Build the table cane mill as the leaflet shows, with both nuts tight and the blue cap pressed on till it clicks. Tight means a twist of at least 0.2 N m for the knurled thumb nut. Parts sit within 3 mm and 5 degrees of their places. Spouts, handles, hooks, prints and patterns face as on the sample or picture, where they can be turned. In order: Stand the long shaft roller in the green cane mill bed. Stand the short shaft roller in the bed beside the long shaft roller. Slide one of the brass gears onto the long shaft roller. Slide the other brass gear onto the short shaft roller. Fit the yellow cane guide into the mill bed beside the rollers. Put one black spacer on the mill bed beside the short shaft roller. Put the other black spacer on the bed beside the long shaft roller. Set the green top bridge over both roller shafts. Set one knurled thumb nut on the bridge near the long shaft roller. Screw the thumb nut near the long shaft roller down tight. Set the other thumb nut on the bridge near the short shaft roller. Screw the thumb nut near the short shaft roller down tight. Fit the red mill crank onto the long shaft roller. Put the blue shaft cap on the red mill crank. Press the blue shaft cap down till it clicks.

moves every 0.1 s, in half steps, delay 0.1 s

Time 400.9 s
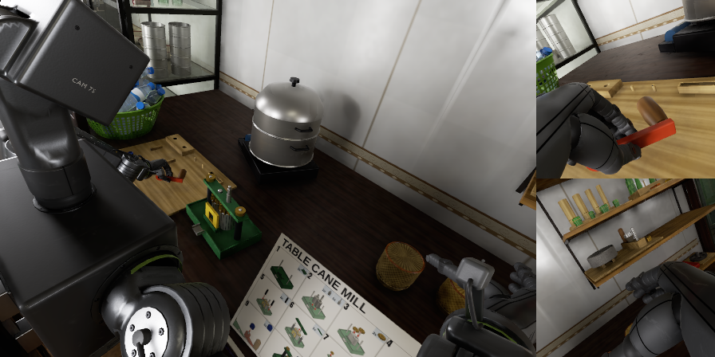C536 R574564304517533593598490485081t513490603i518589604m503590605r489590602l476588586e521613226 L432666459539588528499531405002t512469604i517454606m505455606r492464547l482465543e353593414

L505466484537526482500
L509466479537524482500
L515464477535524482500
L524462468535526482500
L533460460537526484500
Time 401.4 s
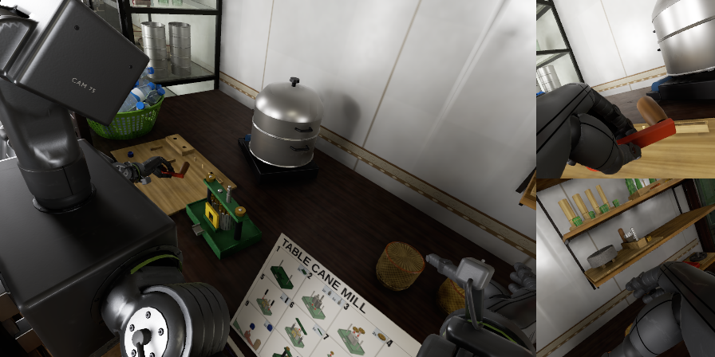C536 R574564304517533593598490485081t513490603i518589604m503590605r489590602l476588586e521613226 L435658455557572541488556418002t512469604i517454606m505455606r492464547l482465543e351593411

L547456445537526486500
L556450432537526488500t504470484i499517491m499519486
L563448426537526488500
L565448424537526488500
L567450422537528488500
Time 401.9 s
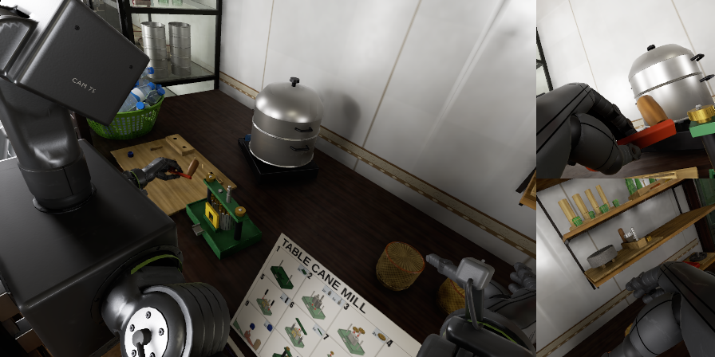C536 R574564304517533593598490485081t513490603i518589604m503590605r489590602l476588586e521613226 L448647441572553546480578441002t511470604i517455605m505455605r492464547l482465543e355596415

L567450422537528488500
L567448424537526488500t506469484i499515493m499519487e538532524
L567448424537526488500e537534522
L569450425537526486500e539538522
L569450427537528486500
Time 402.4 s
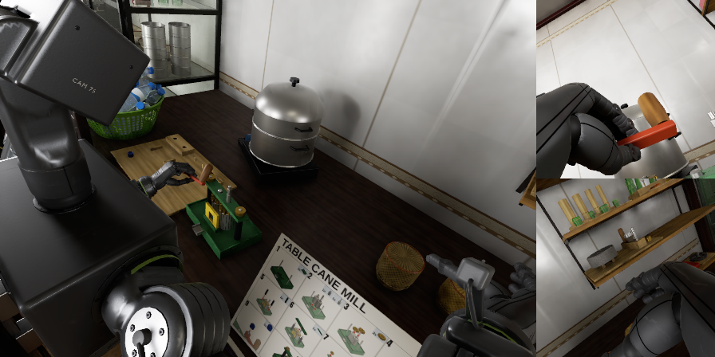C536 R574564304517533593598490485081t513490603i518589604m503590605r489590602l476588586e521613226 L462637425583535543479592467002t511470604i519455605m505455605r492464547l482465543e361601420

L572454431537528484500i498513494
L574456437535528484500
L579462449533528480500
L582470463529528478500e574538523
L586488491520526473500e579546519
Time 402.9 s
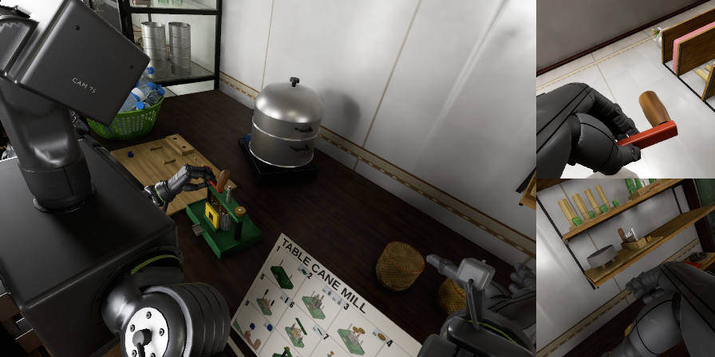C536 R574564304517533593598490485081t513490603i518589604m503590605r489590602l476588586e521613226 L481626410595510529490599498002t511470604i519456605m505455605r492464547l482465543e377611426

L581508515512524471500e579554509
L562528524505518478500e564556498
L539538520501512486500e543552489
L517530511
L504516506
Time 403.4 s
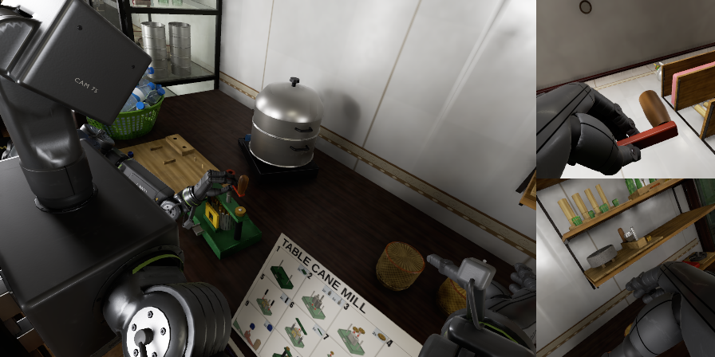C536 R575564304517533593598490485081t513490603i518589604m503590605r489590602l476588586e521613226 L494630412598494516505600504002t510470604i519456605m505455605r492464547l482465543e389622426

Lt507468483i498512495m498520486
hold
hold
Lt508468483i496509495
hold
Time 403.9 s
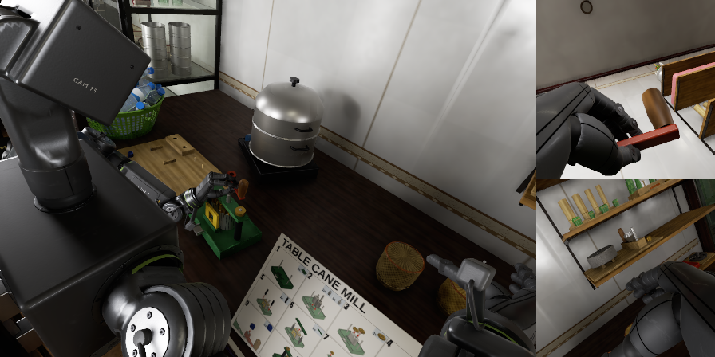C536 R574564304517533593598490485081t513490603i518589604m503590605r489590602l476588586e521613226 L494631413598494517505600504002t510471604i521457604m506455605r492464547l482465543e390622426

hold
L496496500
Lt509467482i498510495m498520485
hold
hold
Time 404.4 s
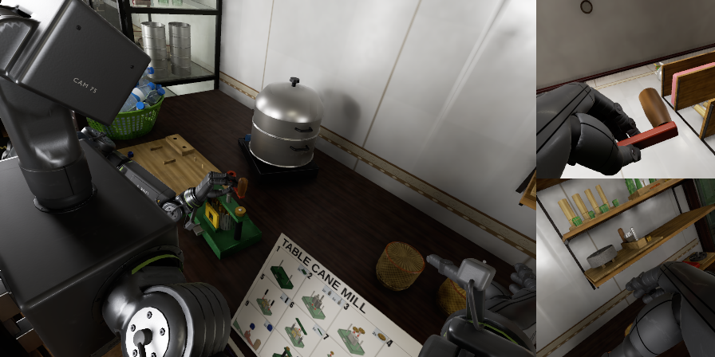C536 R574564304517533593598490485081t513490603i518589604m503590605r489590602l476588586e521613226 L494631413598494517505600504002t511471604i521457604m505456605r492464547l482465543e389622426

L500504498496496496500
L500508498492492497500e503524488
L500514498488488495500e503538480
L500518496484486493500e502548472
L500518498486486493500e504546472
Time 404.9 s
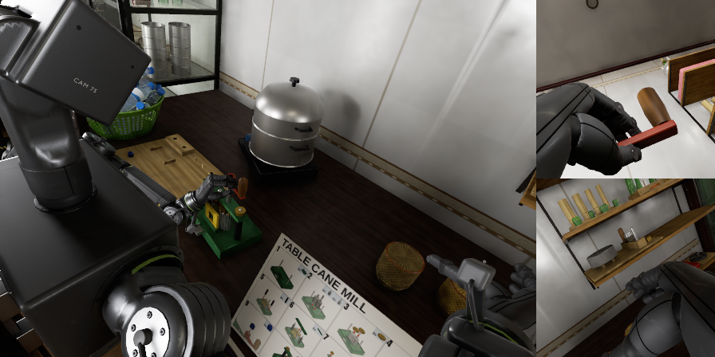C536 R574564304517533593598490485081t513490603i518589604m503590605r489590602l476588586e521613226 L494633413597493523508600498002t511471604i521457604m505456605r492464547l482465543e390627423

L500514498488488495500e502538476
L498512498t509467482i496509496e501526482
L498512498496496498500e499520486
L498514500e499516486
L498514500i497512495m499519487e499516488
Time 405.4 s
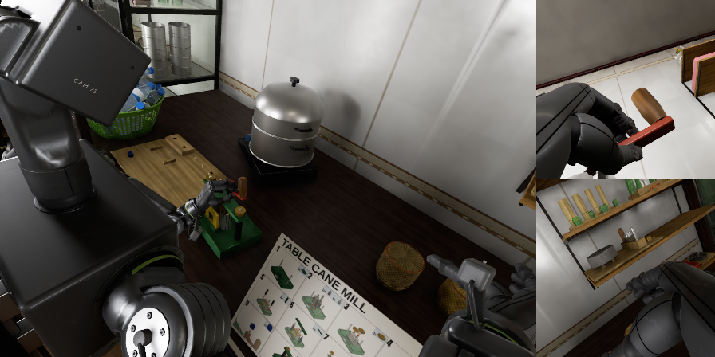C536 R574564304517533593598490485081t513490603i518589604m503590605r489590602l476588586e521613226 L495637413595492529511599492003t513471604i519455605m505456604r492464547l482465543e390634419

L498510498
hold
Li499513494m499519486
hold
L498498498
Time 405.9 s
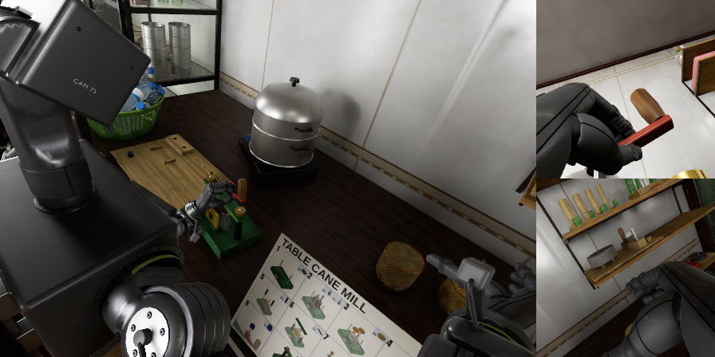C536 R574564304517533593598490485081t513490603i518589604m503590605r489590602l476588586e521613226 L495638413595492529511599493002t512470604i515455605m505456604r492464547l482465543e390635418

Li501514493
L498502498502500500500
L498506498504500502500e495506492
L498508498506500504500t506467483i498512495e493508490
L500508498508500503500i498511496e493510488
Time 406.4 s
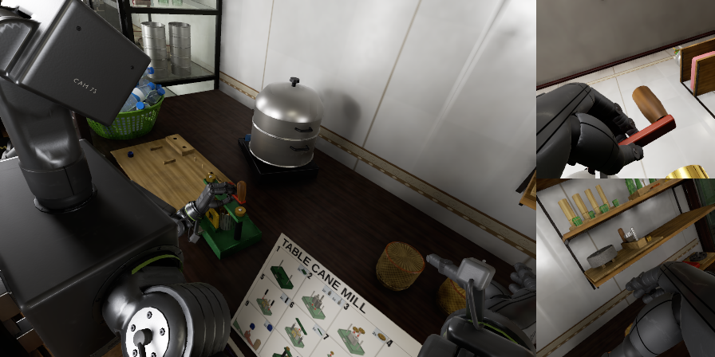C536 R574564304517533593598490485081t513490603i518589604m503590605r489590602l476588586e521613226 L494639413595493529509599495002t513471604i519456605m505456604r492464547l482465543e389635417

L500508498508500503500
L500508498
L498504498504498502500
hold
L498498498
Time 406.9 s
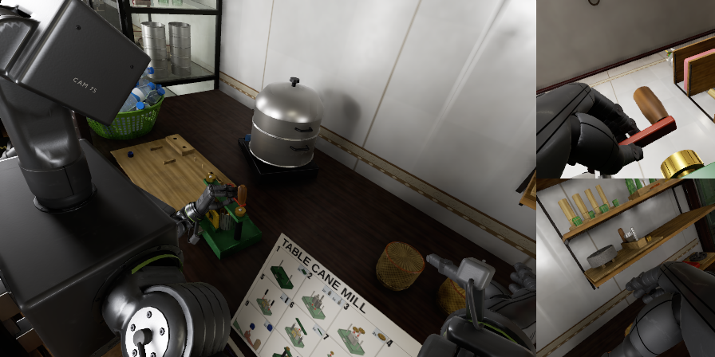C536 R574564304517533593598490485081t513490603i518589604m503590605r489590602l476588586e521613226 L494641413595493529507600499002t513471604i521456605m505456604r492464547l482465543e388636416

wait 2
L498502498
L500506498500500500500
L500510498
L500510500500500502500t506466482i497510495m499519487
L498512500
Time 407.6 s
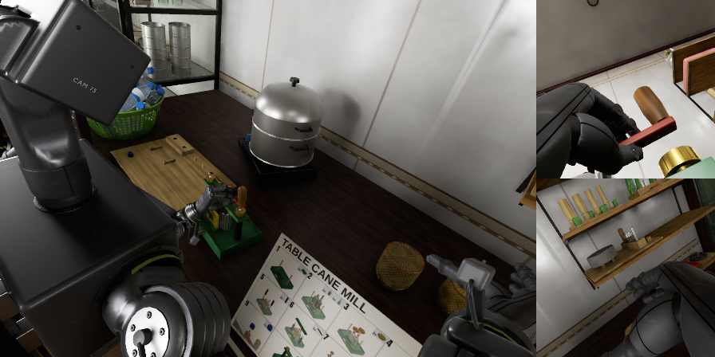C536 R574564304517533593598490485081t513490603i518589604m503590605r489590602l476588586e521613226 L495642413595493529507600500002t512471604i521456605m505456604r492464547l482465543e389637416

L498512500500498502500
L498510500
hold
L498502498500500500500
hold
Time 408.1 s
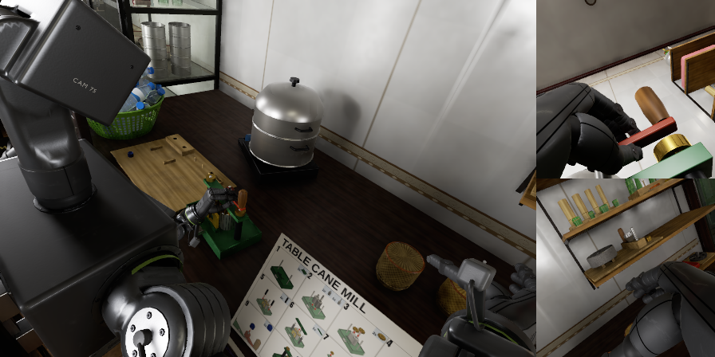C536 R574564304517533593598490485081t513490603i518589604m503590605r489590602l476588586e521613226 L495644413595494530506600500002t512471604i521456605m505456604r492464547l482465543e389637415

hold
Lt505474488i497508496m499515490
Lt502491497i499503499m500506497
Lt500501500i501500500m499500500
Lt500501500i501499500m500499500
Lt500502500i500498500m500499500
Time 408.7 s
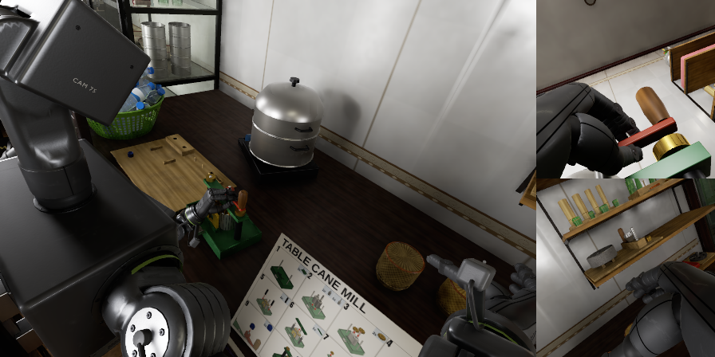C536 R574564304517533593598490485081t513490603i518589604m503590605r489590602l476588586e521613226 L495644413595494530506600500006t512473604i521455605m505454605r492464547l482465543e389637415

Lt500502500i500498500m500498500
Lt501505500i500493500m500494500r500501501l500500501
Lt501505500i500492500m500491500r500502503l500501503
L498498500t501502500i499493500m500493500r500501505
Ll501502503
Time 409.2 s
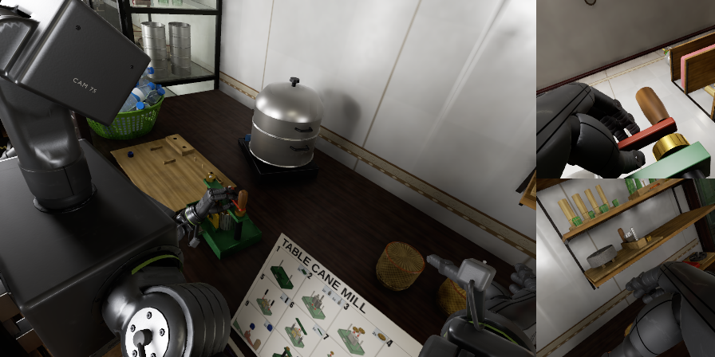C536 R574564304517533593598490485081t513490603i518589604m503590605r489590602l476588586e521613226 L495645413595494530506600500019t512478604i521447605m505447605r492466549l481466545e389637415

Lr500500502l501501503
Lr500500502l501501502
L496498498
L487498491r500500502l500500502
L475496482r500500502
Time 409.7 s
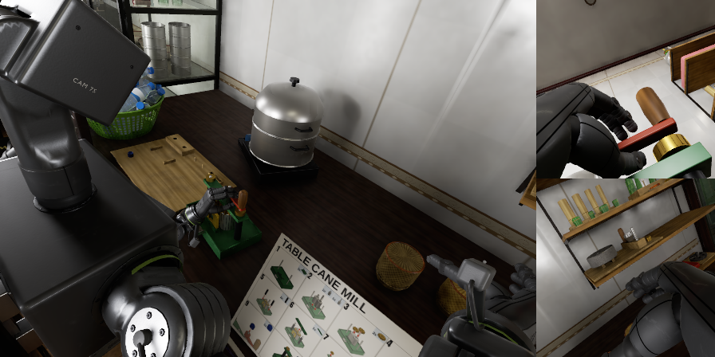C536 R574564304517533593598490485081t513490603i518589604m503590605r489590602l476588586e521613226 L494644413595494530506600500020t513477604i520445605m505444605r492466554l482468549e389637415

L462488472
L454480467
L452474467e451490487
L458472469e455492487
L471480480
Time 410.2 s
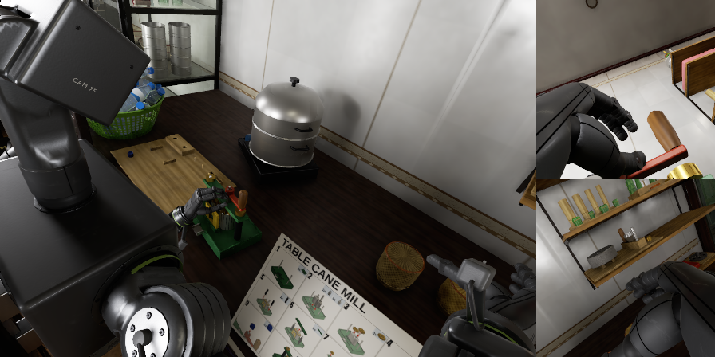C536 R574564304517533593598490485081t513490603i518589604m503590605r489590602l476588586e521613226 L485640406595495530505600500020t513477604i520445605m505444605r492466555l482467550e380635413

L485490491
hold
hold
hold
L487494517498498504500
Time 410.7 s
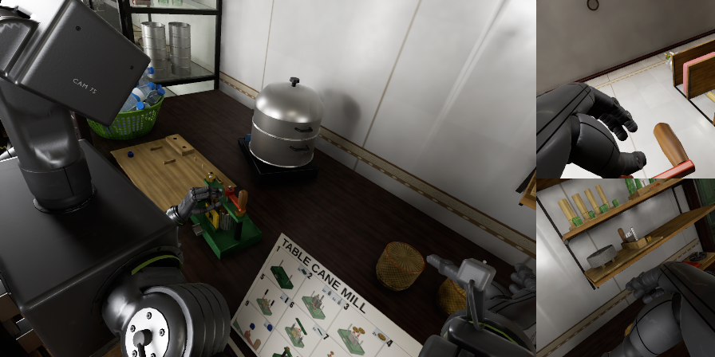C536 R574564304517533593598490485081t513490603i518589604m503590605r489590602l476588586e521613226 L484639405595494530506600500020t513477604i520445605m505444605r492466555l482467550e378635413

L474488540495496510500t500503500i500497500m500497500
L456480571489492519500t500508500i500492500m500492500
L444476592486488525500
L437472606482486527500
L435470610480486529500
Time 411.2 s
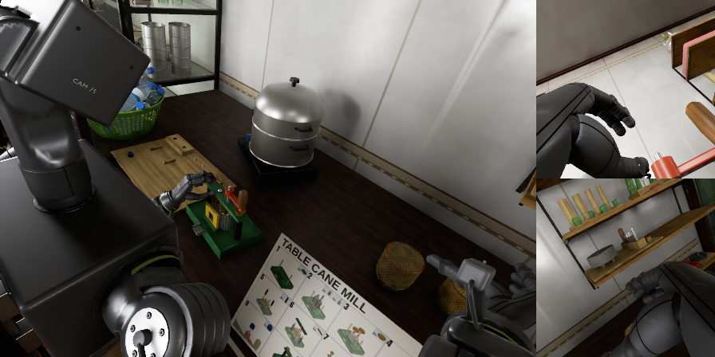C536 R574564304517533593598490485081t513490603i518589604m503590605r489590602l476588586e521613226 L475636421593511535491599492035t513485604i520437605m505437605r492466555l482467550e367621416

L437476614478486529500
L437484614476484528500
L441500616474482526500
L447514616469480524500
L455532613465478520500
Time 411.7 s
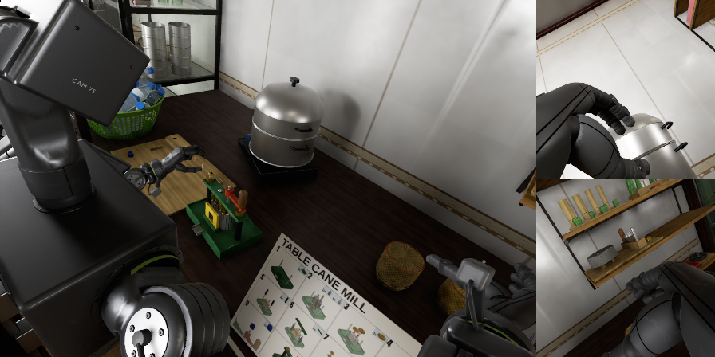C536 R574564304517533593598490485081t513490603i518589604m503590605r489590602l476588586e521613226 L462635447583538541473592471036t513485604i520437605m505437605r492466555l482467550e356601415

L461546609461478517500
L468558602461478515500
L472566596461478513500
L476570594461476513500
L476572592461476513500
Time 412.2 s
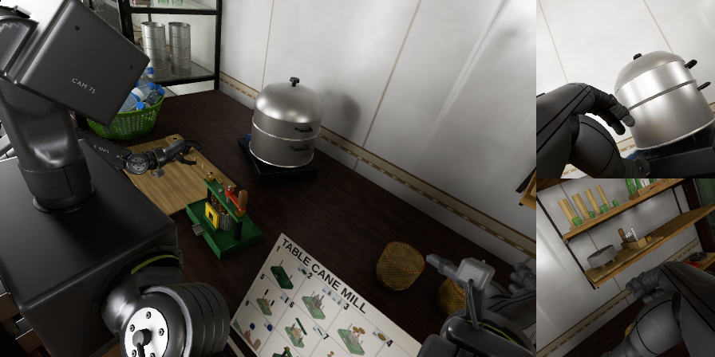C536 R574564304517533593598490485081t513490603i518589604m503590605r489590602l476588586e521613226 L454648470571558539470575441036t513485604i520437605m505437605r492466555l482467550e357602416

L474570592461476513500
L472568590461476513500
L465562584463474512500
L459556579465472514500e529506520
L450548569465472514500
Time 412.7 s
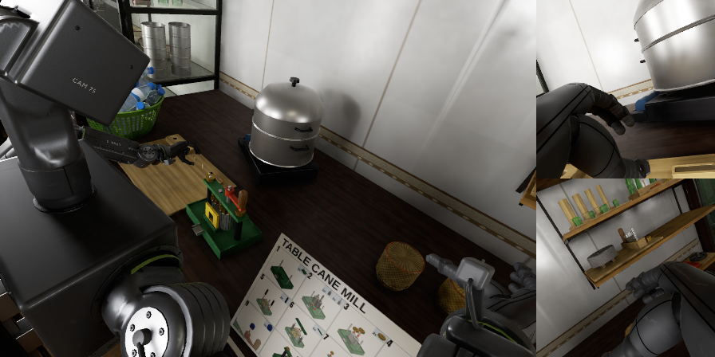C536 R574564304517533593598490485081t513490603i518589604m503590605r489590602l476588586e521613226 L447663490558575531477552417036t513485604i520437605m505437605r492466555l482467550e363607419

L442540564467470514500
L433532556469468514500
L425524549473466516500
L416514541475464518500
L412508534475464518500
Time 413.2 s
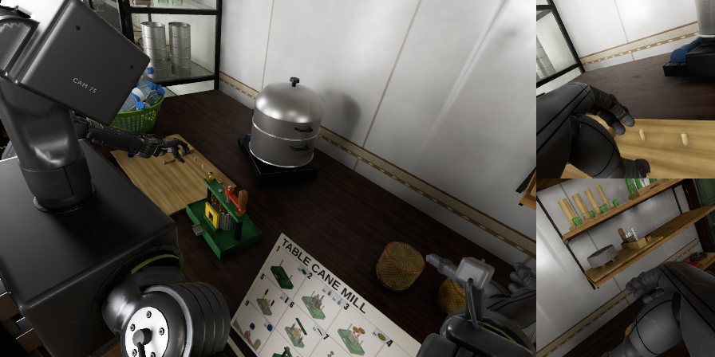C536 R574564304517533593598490485081t513490603i518589604m503590605r489590602l476588586e521613226 L432670502543587525495529405036t513485604i520437605m505437605r492466555l482467550e366603423

L407500524477464518500
L403496518477464518500
L399490515479462517500
L397488513479462517500
L394486511479462519500
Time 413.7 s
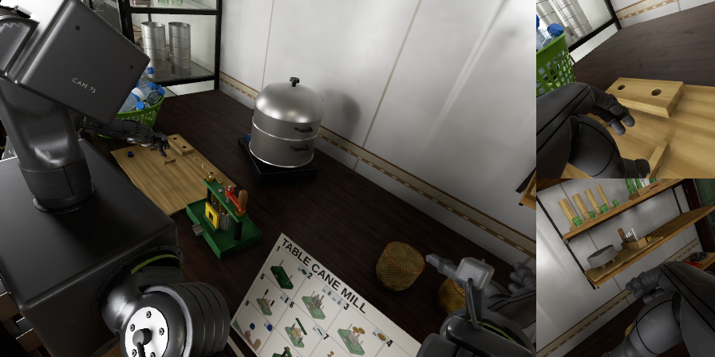C536 R574564304517533593598490485081t513490603i518589604m503590605r489590602l476588586e521613226 L410670507524595519520514403036t513485604i520437605m505437605r492466555l482467550e364597422

L394486511479464519500
L397486513479464517500
L397488513479464517500
L397496513479464517500
L403506512481468517500e525502518
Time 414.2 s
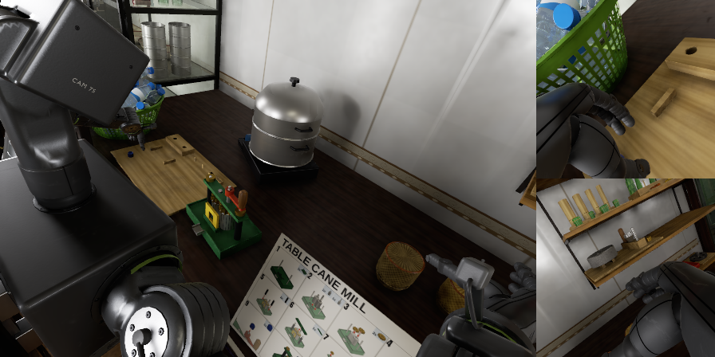C536 R574564304517533593598490485081t513490603i518589604m503590605r489590602l476588586e521613226 L386668510507600507545503411036t513485604i520437605m505437605r492466555l482467550e364596422

L426524509487476513500
L454534507493484510500
L480530503
hold
hold
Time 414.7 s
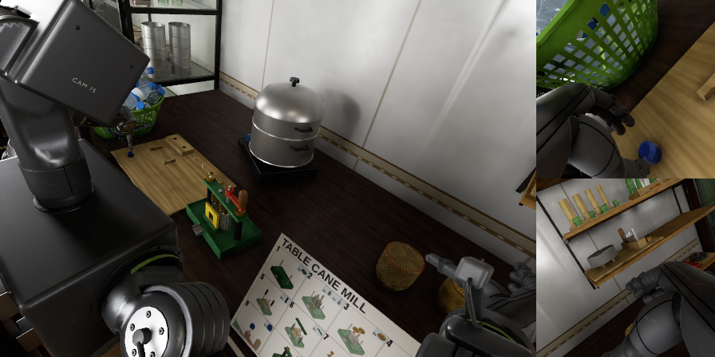C536 R574564304517533593598490485081t513490603i518589604m503590605r489590602l476588586e521613226 L376673512500600500555500416036t513485604i520437605m505437605r492466555l482467550e369598425

L498498498500500500500
hold
hold
hold
Lt500503501i499496501m500503498
Lt500510501i498488501m499514490
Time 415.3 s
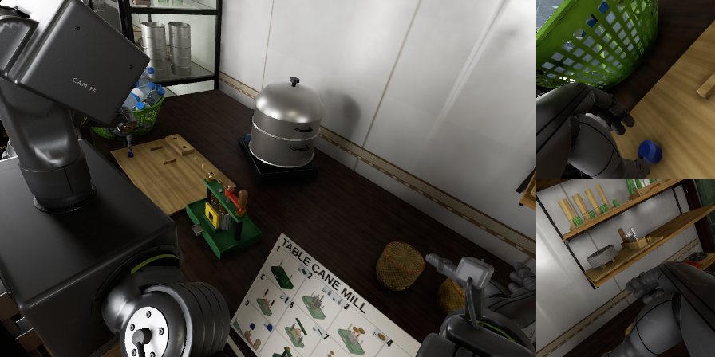C536 R574564304517533593598490485081t513490603i518589604m503590605r489590602l476588586e521613226 L375674512500600500555500416037t513486605i520436606m505437605r492466555l482467550e369598425

Lt500518500i496480500m500525474
Lt500521498i495480498m500521466
Lt500516498i495487497m501511473
Lm501501486
Lm501501493
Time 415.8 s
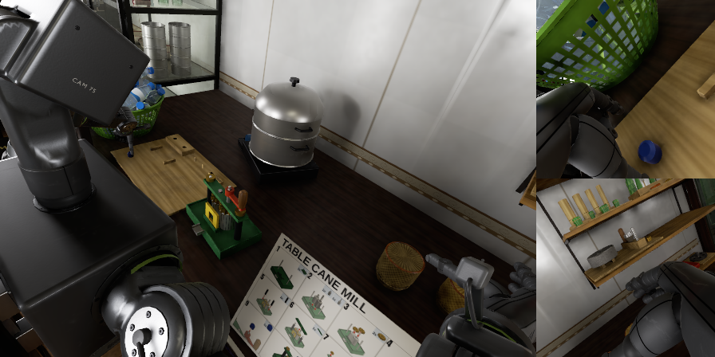C536 R574564304517533593598490485081t513490603i518589604m503590605r489590602l476588586e521613226 L375673512500600500555500416059t513509604i514413605m505463568r492466555l482467550e369598425

Lm500501496
L500500498t500498501i499503501
L500510496t500492501i500509500m500500499
L500522496t500487501i500512500
L500530496i500509500
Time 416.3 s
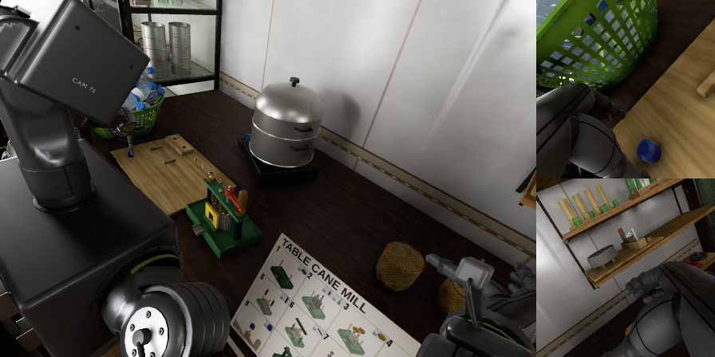C536 R574564304517533593598490485081t513490603i518589604m503590605r489590602l476588586e521613226 L375675511500600500555500417048t513504605i513424606m505464563r492466555l482467550e370599425

L500534498t500492500i500510500
L498530498t500493499i500510500
L500526498t500491500i500505500
L500516498500498500500t500491500i500504500
Lt500501500i500504500
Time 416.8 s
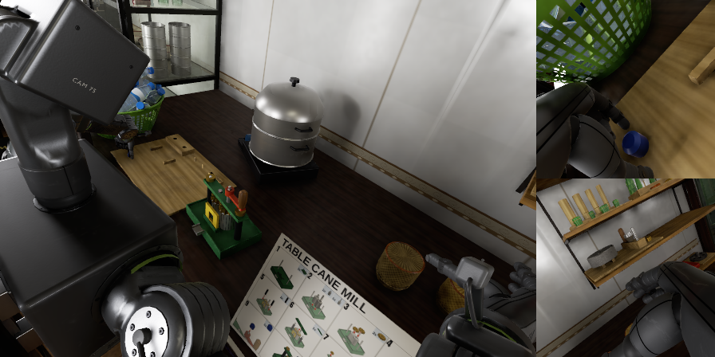C536 R574564304517533593598490485081t513490603i518589604m503590605r489590602l476588586e521613226 L375682511500600500555500417028t513489605i513434606m505463563r492466555l482467550e373602426

Lt500496499i500510498m500500498r500500499l500500499
Lt500498500i500503500m500500499r500500501l501500500
Lt500496500i500504500m500500501r500500501
Lt500495500i500503501m500500501l500500501
Lt500495500i500505500
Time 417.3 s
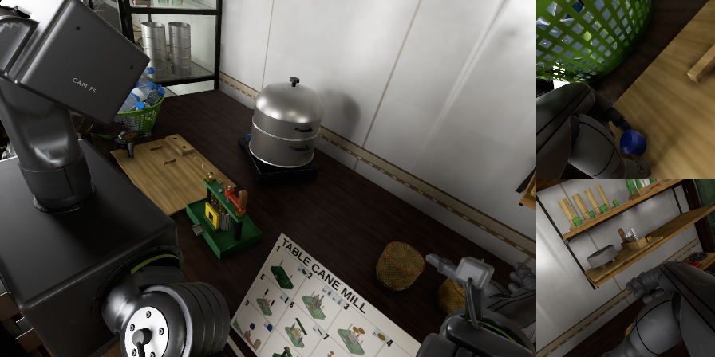C536 R574564304517533593598490485081t513490603i518589604m503590605r489590602l476588586e521613226 L375682511500600500556500417021t513486605i513441605m505464562r492466556l483467550e373603426

Lt500494500i500505500
Lt500495500i500506500
Lt500495500i500505500
Lt500497500
Lt500494499i501506498r500500499l500500499
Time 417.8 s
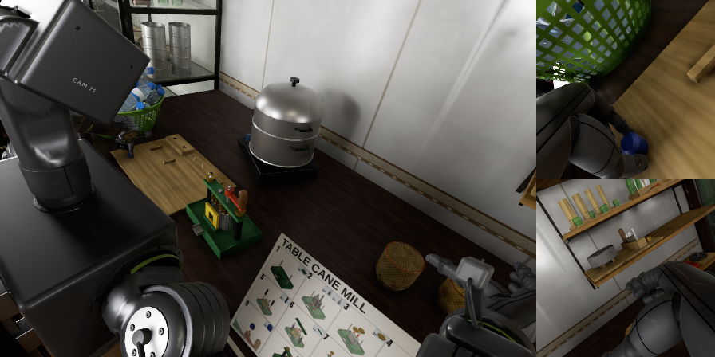C536 R574564304517533593598490485081t513490603i518589604m503590605r489590602l476588586e521613226 L375682511500600500556500417012t513480605i513448606m505464562r492466556l482467550e373603426

Lt501488497i502512496m500500497r500500497l501500498
Lt501484495i502515494
Lm500500497l501500498
Lt501483495i503516494m500500497r500500498l501500498
Lr500500498
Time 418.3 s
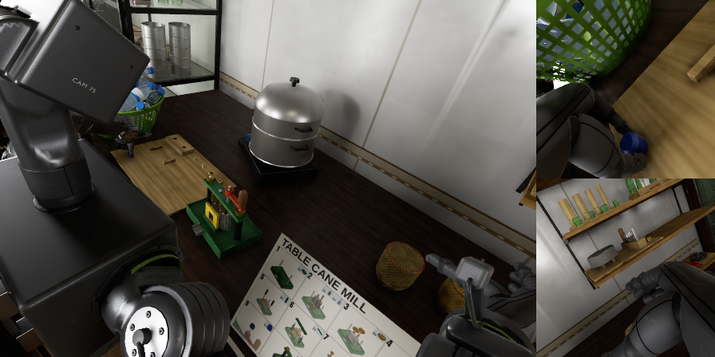C536 R574564304517533593598490485081t513490603i518589604m503590605r489590602l476588586e521613226 L375682511500600500556500417010t512478604i513449605m506463559r492466553l483467548e373603426

Lt502484496m500500497r500500498l500500498
hold
Lm500500497r500500498l500500498
hold
Lt503483496m500500498r500500498l500499498
L500498496
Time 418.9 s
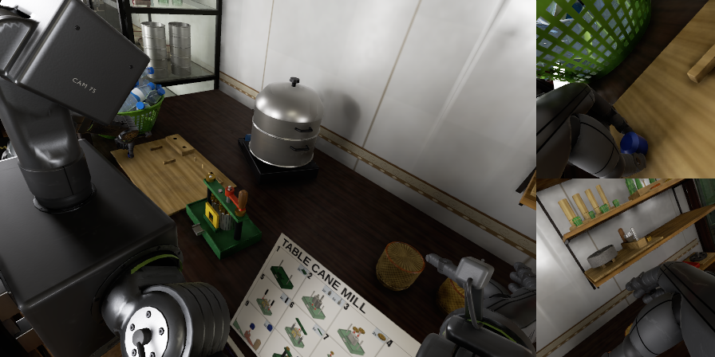C536 R574564304517533593598490485081t513490603i518589604m503590605r489590602l476588586e521613226 L375682511500600500556500417010t512478604i514449605m506463554r492466549l482467544e373603426

hold
Lm500499499r500499499l500499499
hold
hold
L500476498
L504452496500502500500t503484495r499499499l500499500
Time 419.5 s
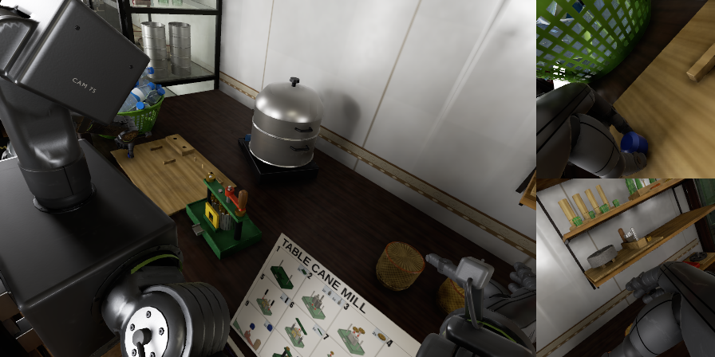C536 R574564304517533593598490485081t513490603i518589604m503590605r489590602l476588586e521613226 L376681511500600500556500417010t513478605i514449605m506462553r492465548l482466543e372602426

L523428484504510498500
L548420471510520493500
L571428457515530489500
L587442448517536487500
L595452444519540487500
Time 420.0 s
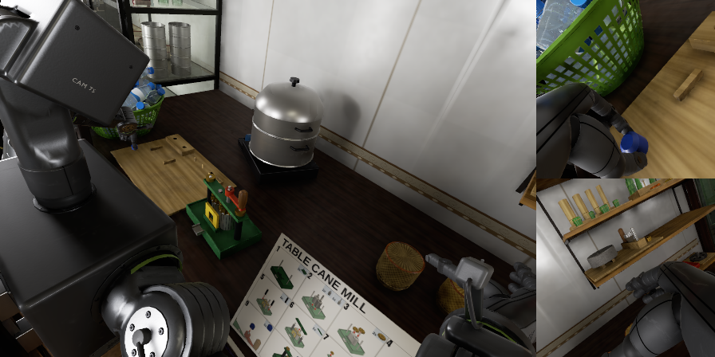C536 R574564304517533593598490485081t513490603i518589604m503590605r489590602l476588586e521613226 L386666505505600508542505409010t513478604i514449605m506462553r491464547l482465543e360594419

L596456442519542487500
L596456442519542487500
L596456442519542485500
L598456440517542487500
L598458438517542489500
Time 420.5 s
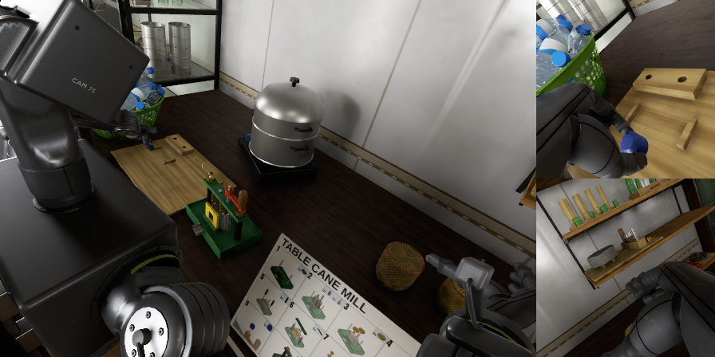C536 R574564304517533593598490485081t513490603i518589604m503590605r489590602l476588586e521613226 L408657493519596519513516402010t513478604i514449605m506462553r491464547l482465543e352590413

L602456433515544491500
L604456429514544493500
L604456427510544495500
L601458425508544497500
L601458421506544502500
